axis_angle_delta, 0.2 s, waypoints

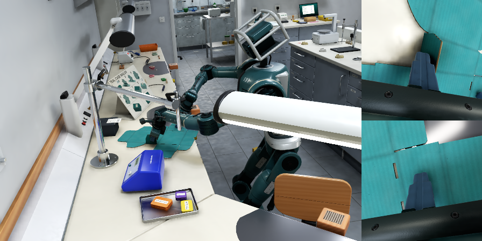R 512 -126 894, 46 -8 -88, -17 -98 0, 0. L 626 90 920, 38 -41 -83, -16 -91 38, 0. Base. Camera 299 1735 1715, 9 -92 -39, -99 -7 -8

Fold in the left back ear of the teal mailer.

right position: 0.0 0.1 -0.8; rotation: 0.36 0.88 0.32 0.7
left position: -0.3 -2.4 -0.1; rotation: 0.98 0.11 -0.15 0.9
base: 0.0 0.0 0.0
